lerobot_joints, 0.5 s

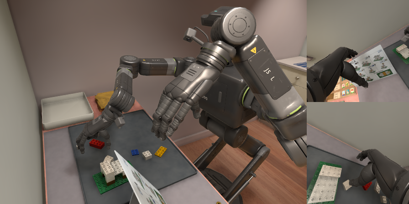R joints 103 18 -97 81 56 -81 86, 637 -70 118, 5 -1 -100, 95 -31 5, 80, tips 15 -1 124, 24 94 126, 6 95 126, -10 40 66, -22 39 60. L joints 111 42 -51 90 71 -111 38, 524 258 397, 0 0 -100, -100 0 0, 96, tips 15 12 123, 21 -106 124, 4 -106 125, -13 -107 122, -28 -104 102. Torso joints 205. Base. Camera 782 546 656, -48 -73 -48, -84 54 2
{"right_j1.pos": 103.4, "right_j2.pos": 18.5, "right_j3.pos": -97.1, "right_j4.pos": 81.3, "right_j5.pos": 56.4, "right_j6.pos": -80.5, "right_j7.pos": 85.7, "right_grip.pos": 84, "right_thumb_x.pos": 14.8, "right_thumb_y.pos": -0.8, "right_thumb_z.pos": 124.4, "right_index_x.pos": 23.5, "right_index_y.pos": 94.1, "right_index_z.pos": 125.7, "right_middle_x.pos": 5.9, "right_middle_y.pos": 94.9, "right_middle_z.pos": 125.5, "right_ring_x.pos": -10.0, "right_ring_y.pos": 40.0, "right_ring_z.pos": 65.8, "right_little_x.pos": -21.6, "right_little_y.pos": 39.2, "right_little_z.pos": 59.7, "left_j1.pos": 110.6, "left_j2.pos": 42.3, "left_j3.pos": -51.0, "left_j4.pos": 89.8, "left_j5.pos": 71.2, "left_j6.pos": -111.1, "left_j7.pos": 37.8, "left_grip.pos": 100, "left_thumb_x.pos": 15.0, "left_thumb_y.pos": 12.0, "left_thumb_z.pos": 123.1, "left_index_x.pos": 21.1, "left_index_y.pos": -105.7, "left_index_z.pos": 124.2, "left_middle_x.pos": 4.0, "left_middle_y.pos": -106.2, "left_middle_z.pos": 125.3, "left_ring_x.pos": -12.5, "left_ring_y.pos": -106.9, "left_ring_z.pos": 121.5, "left_little_x.pos": -28.1, "left_little_y.pos": -104.4, "left_little_z.pos": 102.2, "t1.pos": 205.3, "forward.pos": 0.0, "left.pos": 0.0, "turn_left.pos": 0.0}

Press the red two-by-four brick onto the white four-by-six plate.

{"right_j1.pos": 102.3, "right_j2.pos": 28.0, "right_j3.pos": -98.7, "right_j4.pos": 88.7, "right_j5.pos": 56.6, "right_j6.pos": -91.7, "right_j7.pos": 102.5, "right_grip.pos": 84, "right_thumb_x.pos": 14.8, "right_thumb_y.pos": -1.2, "right_thumb_z.pos": 124.4, "right_index_x.pos": 23.5, "right_index_y.pos": 94.4, "right_index_z.pos": 125.6, "right_middle_x.pos": 5.8, "right_middle_y.pos": 95.3, "right_middle_z.pos": 125.5, "right_ring_x.pos": -10.0, "right_ring_y.pos": 40.1, "right_ring_z.pos": 66.0, "right_little_x.pos": -21.5, "right_little_y.pos": 39.2, "right_little_z.pos": 59.7, "left_j1.pos": 110.7, "left_j2.pos": 42.3, "left_j3.pos": -50.9, "left_j4.pos": 89.8, "left_j5.pos": 71.2, "left_j6.pos": -111.1, "left_j7.pos": 37.7, "left_grip.pos": 100, "left_thumb_x.pos": 15.0, "left_thumb_y.pos": 12.0, "left_thumb_z.pos": 123.1, "left_index_x.pos": 21.1, "left_index_y.pos": -105.7, "left_index_z.pos": 124.2, "left_middle_x.pos": 4.0, "left_middle_y.pos": -106.2, "left_middle_z.pos": 125.3, "left_ring_x.pos": -12.5, "left_ring_y.pos": -106.9, "left_ring_z.pos": 121.5, "left_little_x.pos": -28.1, "left_little_y.pos": -104.4, "left_little_z.pos": 102.2, "t1.pos": 204.9, "forward.pos": -0.1, "left.pos": -0.1, "turn_left.pos": 0.0}
